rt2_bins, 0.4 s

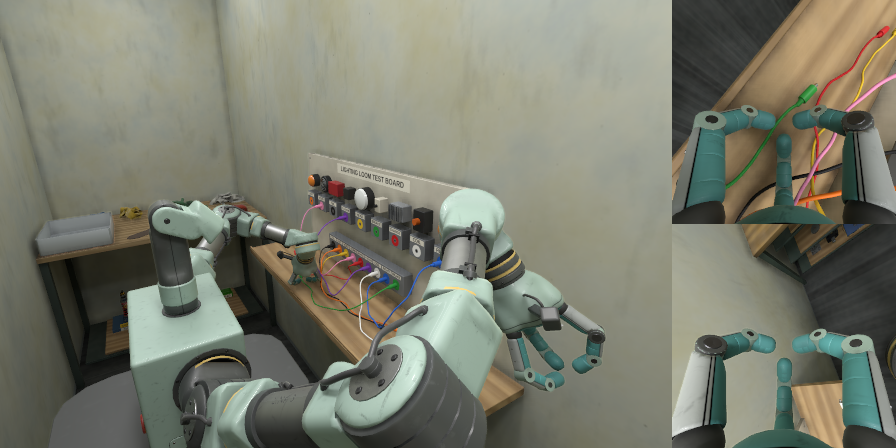R 444 -475 284, 30 -51 -81, -41 70 -59, 22, tips 0 -19 133, 16 9 133, -16 10 132. L 472 478 18, 15 57 -81, 21 78 59, 22, tips 0 19 133, 16 -10 133, -17 -10 132. Base. Camera -13 -690 640, 45 84 -31, 87 -49 -4

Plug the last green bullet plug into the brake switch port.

0 128 128 128 128 128 128 216 128 128 128 128 128 128 128 128 128 129 128 128 128 128 128 215 128 128 128 128 128 128 128 128 128 128 128 128
